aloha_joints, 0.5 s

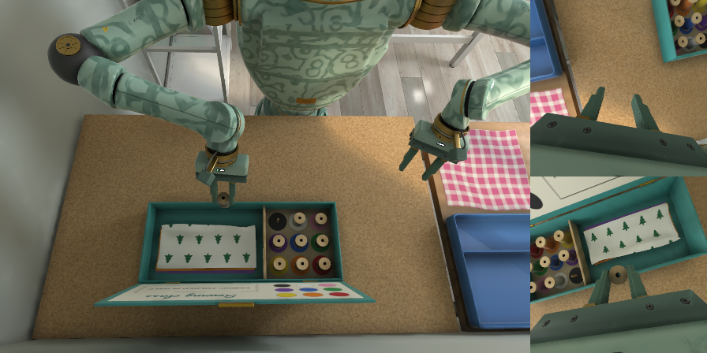R joints 107 56 -108 132 -151 90 61, 476 -226 122, 47 -4 -88, -8 -100 1, 29. L joints 102 73 -97 140 -132 83 21, 411 242 143, 34 -17 -93, -43 -90 1, 48. Torso joints 274. Base. Camera 706 -149 842, -37 3 -93, 1 100 3
[1.787, 1.273, -1.684, 2.449, -2.309, 1.454, 0.370, 0.44, 1.869, 0.969, -1.886, 2.298, -2.627, 1.571, 1.058, 0.26, 0.274, 0.000, 0.000, 0.000]

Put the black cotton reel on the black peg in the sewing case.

[1.788, 1.274, -1.683, 2.449, -2.308, 1.453, 0.369, 0.44, 1.797, 0.666, -1.828, 2.163, -2.632, 1.574, 1.086, 0.21, 0.274, 0.000, 0.000, 0.000]
